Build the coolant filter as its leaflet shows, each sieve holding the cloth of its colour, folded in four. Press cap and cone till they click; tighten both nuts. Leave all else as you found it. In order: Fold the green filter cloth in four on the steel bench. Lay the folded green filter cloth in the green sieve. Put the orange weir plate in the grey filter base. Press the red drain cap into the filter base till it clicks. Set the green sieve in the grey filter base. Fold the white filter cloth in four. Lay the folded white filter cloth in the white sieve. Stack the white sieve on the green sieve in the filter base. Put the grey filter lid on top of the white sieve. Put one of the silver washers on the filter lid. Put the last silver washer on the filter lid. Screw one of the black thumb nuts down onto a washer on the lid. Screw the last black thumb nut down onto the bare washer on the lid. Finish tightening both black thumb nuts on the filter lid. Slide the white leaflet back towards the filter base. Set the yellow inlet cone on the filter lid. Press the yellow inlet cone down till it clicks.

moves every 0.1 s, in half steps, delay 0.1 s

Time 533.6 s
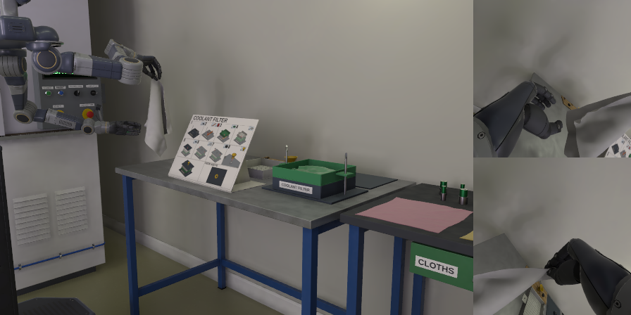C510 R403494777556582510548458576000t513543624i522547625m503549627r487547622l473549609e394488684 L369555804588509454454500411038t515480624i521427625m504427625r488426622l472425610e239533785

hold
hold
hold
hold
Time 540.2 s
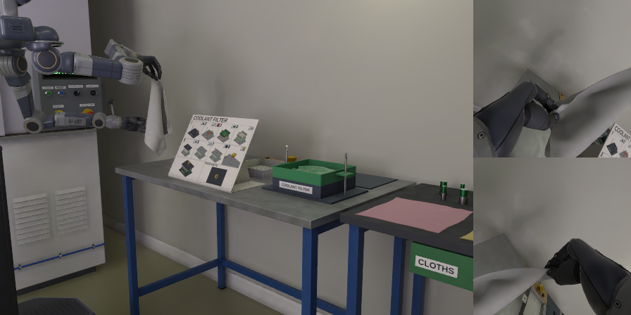C510 R403494777556582510549458576000t513543624i522547625m503549627r487547622l473549609e394488684 L389550788589517458457500410001t515462625i521448626m504444625r487452622l472449609e255544773

Lt500494500m500505500
Lt500493499m499505500
Lm500505500
Lt501489496m500502498
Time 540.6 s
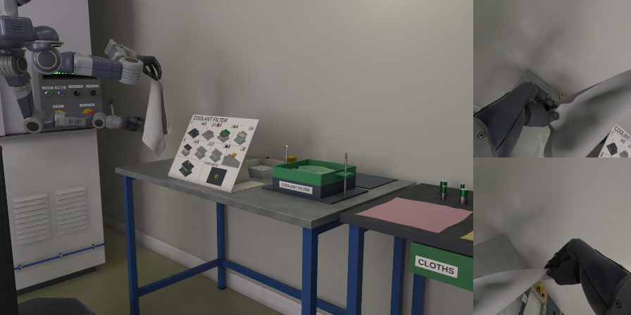C510 R403494777556582510549458576000t513543624i522547625m503549627r487547622l473549609e394488684 L389550788589517458457500410000t514461626i522449626m504449626r487453622l472451609e255544773

Lt504471487i498514494m501506496
Lt506457476i497523489m501511493
Lt508454472i497526487m501513493
Lt508456472
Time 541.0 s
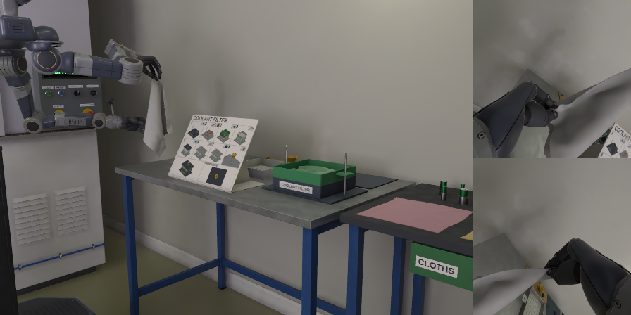C510 R403494777556582510549458576000t513543624i522547625m503549627r487547622l473549609e394488684 L389550788589517458457500410000t514457624i521449626m505449625r487453622l472451609e255544773

Li497526486
hold
hold
Lt508458473
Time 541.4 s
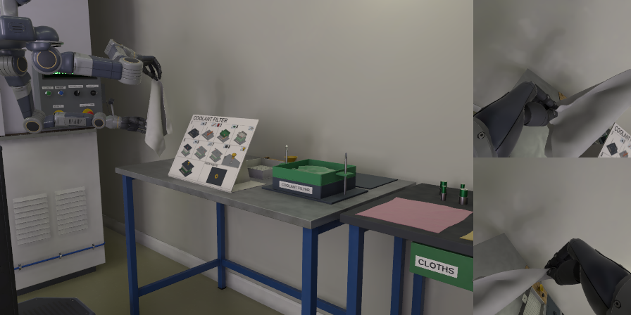C510 R403494777556582510549458576000t513543624i522547625m503549627r487547622l473549609e394488684 L389550788589517457457500410000t513455624i521448626m503449625r487453622l472451609e255544773

hold
hold
hold
hold
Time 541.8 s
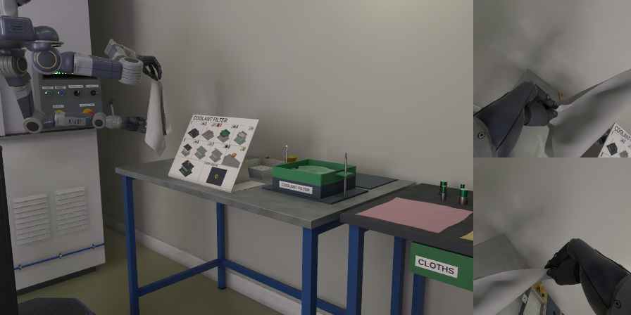C510 R403494777556582510549458576000t513543624i522547625m503549627r487547622l473549609e394488684 L389550788589517457457500410000t513455624i521448626m503449625r487453622l472451609e255544773

hold
hold
hold
hold
